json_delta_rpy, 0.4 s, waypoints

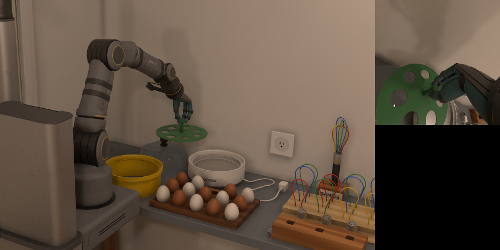R 578 -19 1029, 0 0 -100, 96 -27 0, 10, tips 13 26 104, 18 49 105, 4 49 105. Base. Camera -1160 -934 1701, 84 43 -33, 47 -88 3

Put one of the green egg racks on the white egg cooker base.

{"arm": {"position": {"x": 2.3, "y": -111.8, "z": 0.0}, "rotation": {"roll": 0.0, "pitch": 0.0, "yaw": -6.9}, "grip": 0.00, "thumb": {"thumb_x": 2.1, "thumb_y": 19.0, "thumb_z": -7.0}, "index": {"index_x": -1.0, "index_y": -12.0, "index_z": -5.0}, "middle": {"middle_x": 0.0, "middle_y": -7.0, "middle_z": -2.9}}, "base": {"forward": -0.9, "left": 0.0, "turn_left": 0.0}}
